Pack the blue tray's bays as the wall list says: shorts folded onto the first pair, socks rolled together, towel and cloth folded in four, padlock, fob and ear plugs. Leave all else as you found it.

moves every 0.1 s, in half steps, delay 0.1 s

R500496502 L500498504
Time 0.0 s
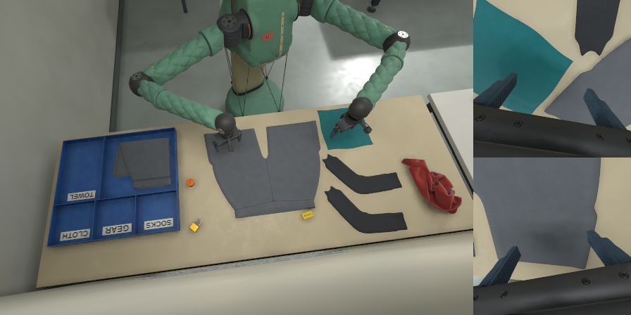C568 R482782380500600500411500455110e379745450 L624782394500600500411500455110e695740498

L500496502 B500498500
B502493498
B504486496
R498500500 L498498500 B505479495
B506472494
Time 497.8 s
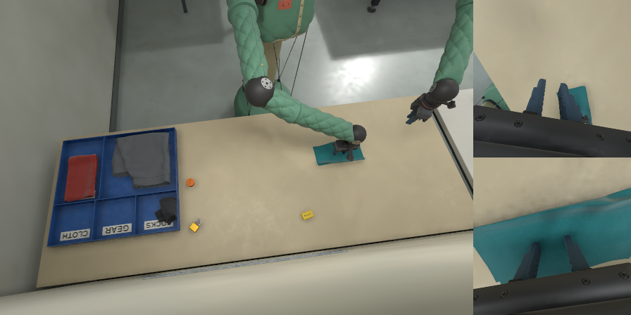C568 R628810377500600500401500489040e516700402 L694758396500600500460500408022e731666513

hold
R496502502500500500497
hold
R498502502500500500497
hold
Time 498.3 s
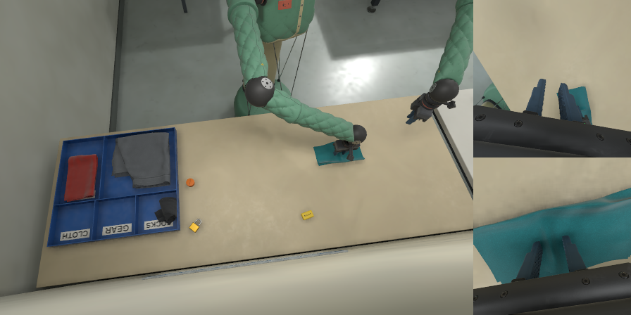C568 R628810377500600500401500489034e516700402 L694758396500600500460500408022e731666513

R496502502500500500497
hold
R496502500500500500497
hold
R496502502500500500497
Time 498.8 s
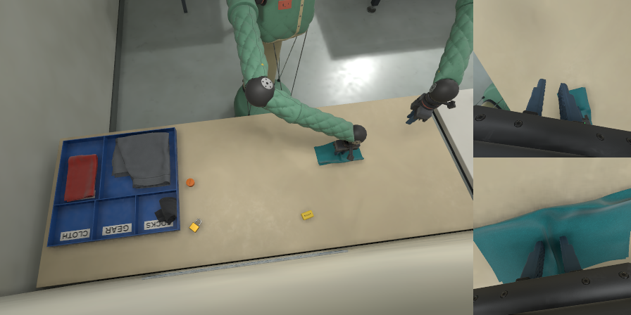C568 R629810377500600500401500489026e516700402 L694758396500600500460500408022e731666513

hold
R498502500500500500497
hold
R496502502500500500497
hold
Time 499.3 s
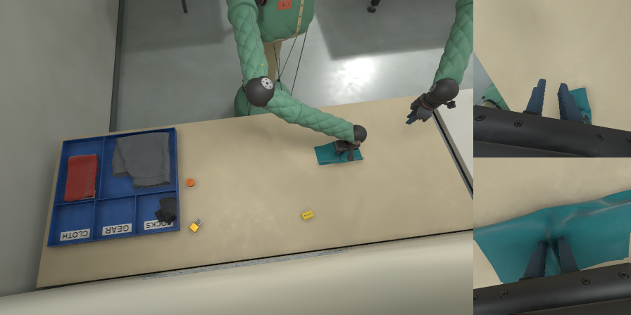C568 R629810377500600500401500489021e516700402 L694758396500600500460500408022e731666513

R496502502500500500497
hold
R496502502500500500497
hold
R498502500500500500497
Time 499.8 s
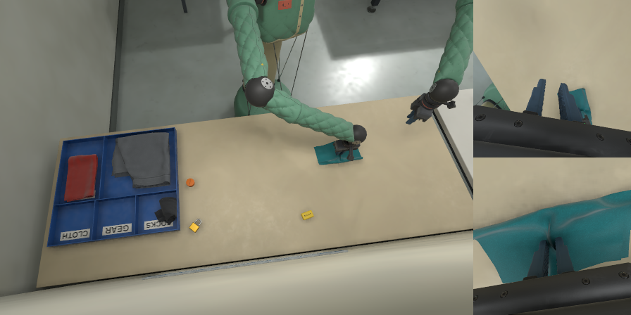C568 R629810377500600500401500489013e516700402 L694758396500600500460500408022e731666513

hold
R496502502500502500497
hold
R496502500500500500497
hold
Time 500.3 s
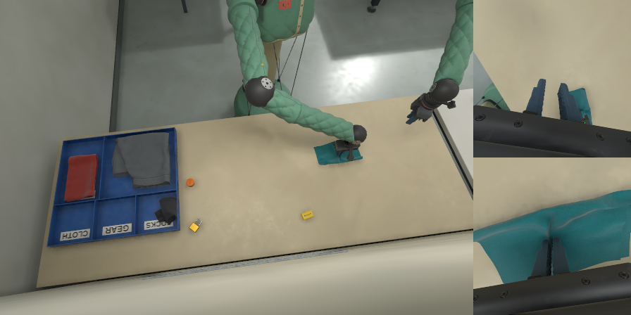C568 R629810377500600500401500489005e516700402 L694758396500600500460500408022e731666513

hold
hold
hold
R496500502500500500536
hold
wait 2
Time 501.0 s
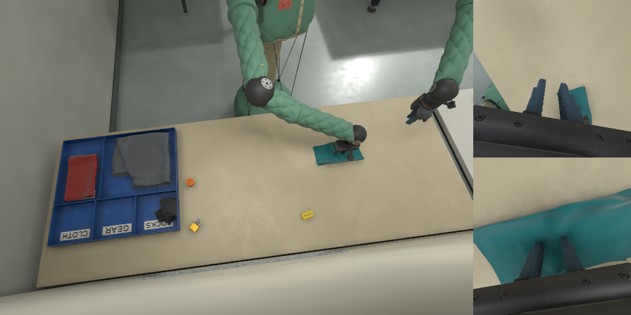C568 R629810377500600500401500489037e516700402 L694758396500600500460500408022e731666513

hold
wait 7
R496490500
R498478498
R498470494
R500470490
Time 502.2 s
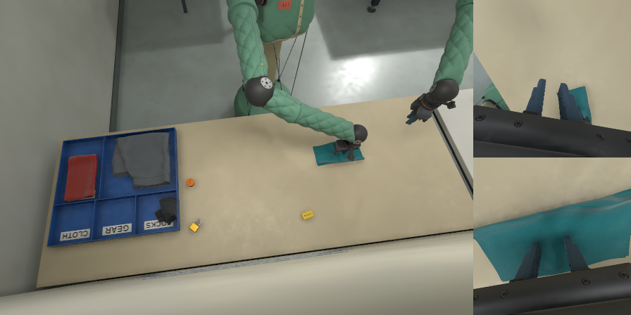C568 R629808377500600500401500489038e515699402 L694758396500600500460500408022e731666513

R501478482
R501486476
R501492468
R501494468
R501496472
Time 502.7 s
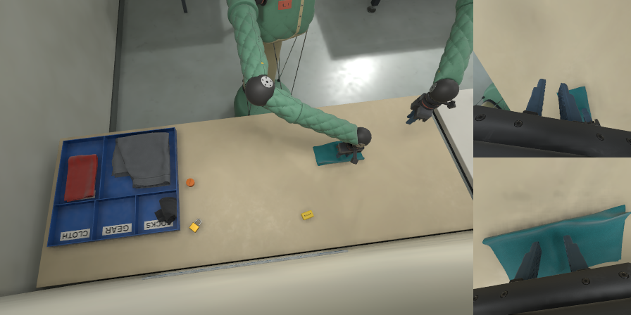C568 R629804370500600500401500489038e516698402 L694758396500600500460500408022e731666513

R499496480
R498496490
hold
hold
R496500502500500500524
R496504502
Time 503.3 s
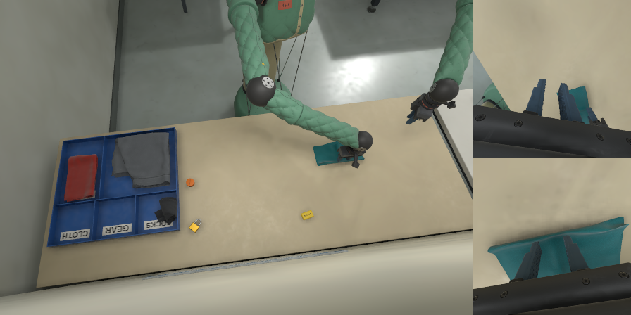C568 R630804366500600500401500489038e517699402 L694758396500600500460500408022e731666513

R496510500
R498512498
R498512498e524520505
R498510500
R498508502
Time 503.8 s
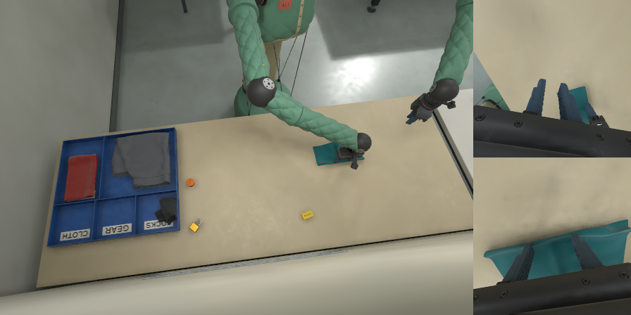C568 R629807366500600500401500489062e518700402 L694758396500600500460500408022e731666513

R498506502
R498500500
hold
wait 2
R498502502
R498506502
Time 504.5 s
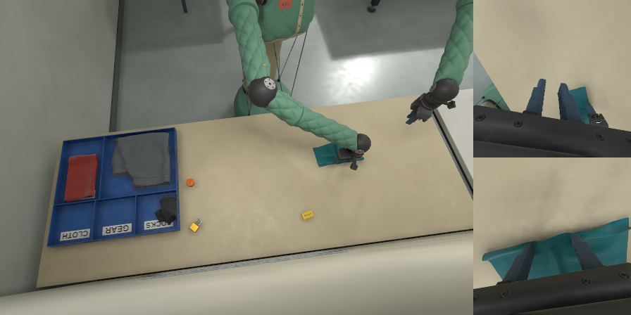C568 R629808365500600500401500489062e519701403 L694758396500600500460500408022e731666513

R498508502
R498506502
hold
hold
R498502500
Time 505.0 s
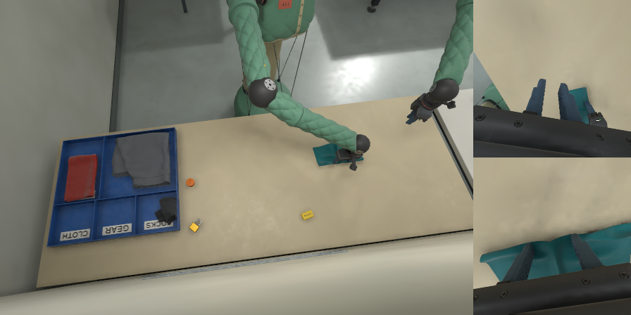C568 R629810365500600500401500489062e519702403 L694758396500600500460500408022e731666513

hold
R496504502
hold
hold
R496504502500500500497
hold
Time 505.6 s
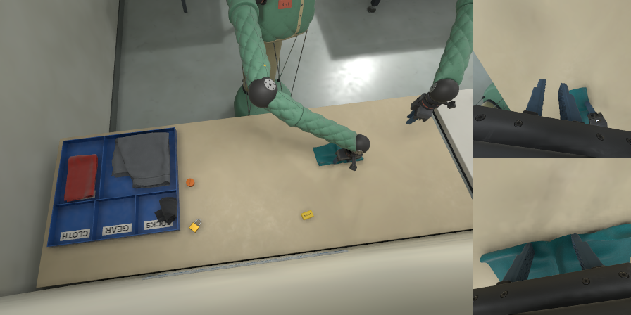C568 R629810365500600500401500489062e519702403 L694758396500600500460500408022e731666512

hold
R498504502500500500497
hold
R496504502498500500497
hold
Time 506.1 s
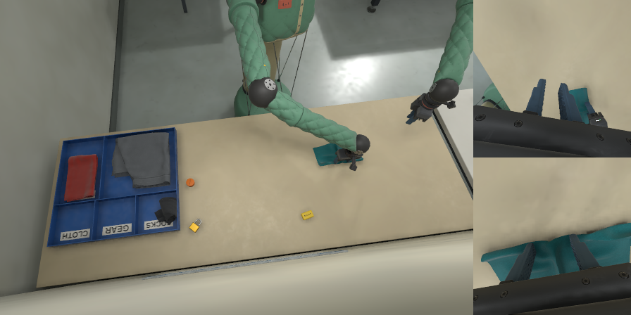C568 R630810365500600500401500489054e519702403 L694758396500600500460500408022e731666512

R496504502500500500497
hold
R498504502500500500497
hold
R496504502500500500497
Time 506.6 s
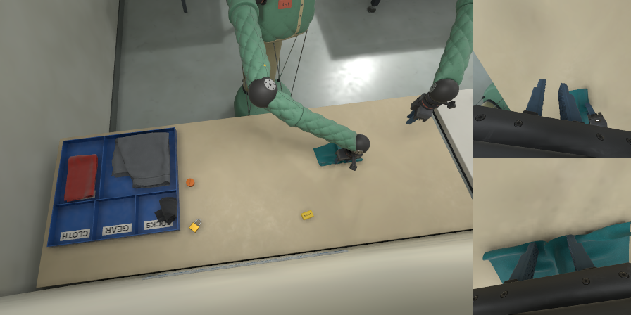C568 R630810365500600500401500489048e519702403 L694758396500600500460500408022e731666512

hold
R496504502500500500497
hold
R498504502500500500497
hold
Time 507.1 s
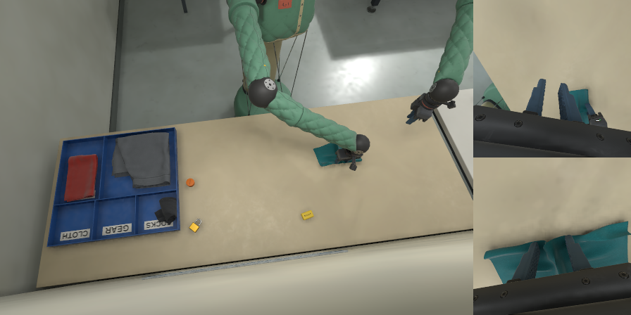C568 R629810365500600500401500489040e519702403 L694758396500600500460500408022e731666512

R496504502500500500497
hold
R498504502500500500497
hold
R496504502500500500497
